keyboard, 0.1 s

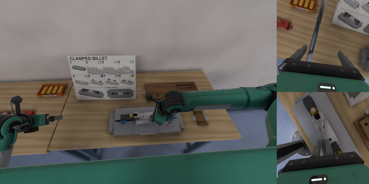R 75 590 276, -33 94 9, 30 2 96, 17. L -453 540 251, -7 86 51, 99 0 13, 110. Base. Head -4 52. Camera 1544, 0 79 61, 100 0 0

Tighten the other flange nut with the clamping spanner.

R> a3 x17
